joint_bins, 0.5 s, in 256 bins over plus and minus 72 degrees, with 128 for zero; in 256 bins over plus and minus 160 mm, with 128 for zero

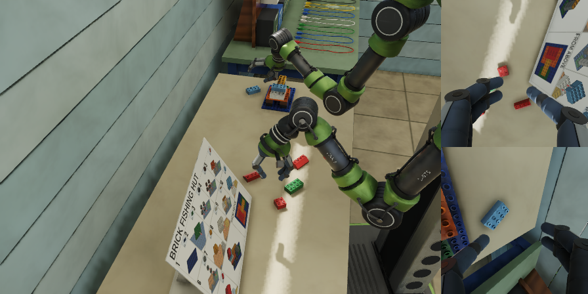R joints 50 14 104 -12 -108 -37, 445 -646 845, 58 -39 -72, 76 -6 64, 76, tips 0 -46 145, 12 47 146, -12 48 147. L joints -29 8 129 -19 -102 -160, 455 50 919, -1 0 -100, 100 1 -1, 35, tips 0 27 145, 12 -25 147, -12 -25 147. Torso joints 540. Base. Camera 575 803 1724, 3 -74 -67, -100 -1 -4

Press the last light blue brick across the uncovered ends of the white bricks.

132 132 119 166 128 207 157 128 125 128 128 129 128 128 128 128 128 128 128 128 128 128 70 128 128 128 128 128 128 128 128 128 128 128 128 128
